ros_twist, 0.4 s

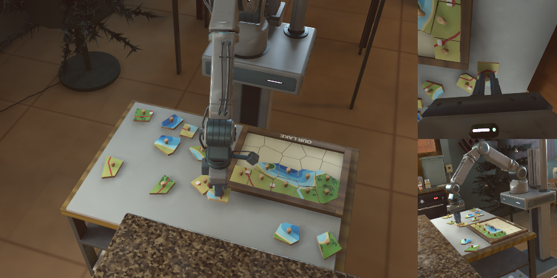R 642 84 857, 0 0 -100, 97 26 1, 11. Base. Camera 1380 305 1864, -66 -22 -72, -32 95 0

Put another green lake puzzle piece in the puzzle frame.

twist: {linear: {x: -0.079, y: 0.017, z: 0.018}, angular: {x: 0.02, y: 0.00, z: -1.51}}
gripper: {position: 0.000}
cmd_vel: {linear: {x: 0.000, y: 0.000}, angular: {z: 0.000}}
